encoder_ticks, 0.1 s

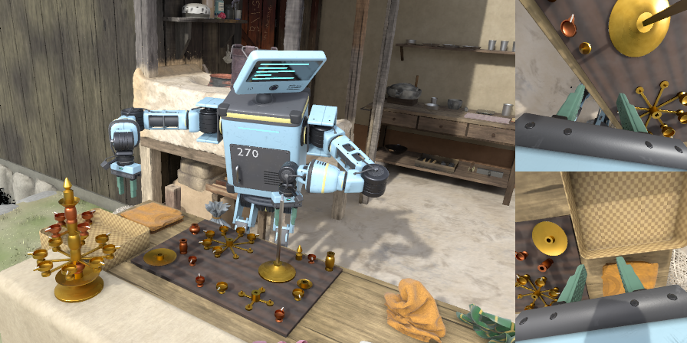R joints 104 76 -88 106 89 -89 -138, 429 -440 237, 0 0 -100, -20 -98 0, 50. L joints 86 47 -88 137 69 -91 -62, 299 164 154, 0 -1 -100, 47 -88 0, 54. Torso joints 469. Base. Camera 1765 412 900, -91 -23 -34, -26 96 5
3235,2917,1051,3257,3059,1040,473,50,3023,2577,1050,3610,2836,1008,1346,54,469,0,0,2048

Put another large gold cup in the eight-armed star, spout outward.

3235,2916,1051,3257,3059,1039,473,50,3035,2670,1064,3569,2861,1046,1190,54,469,0,0,2048
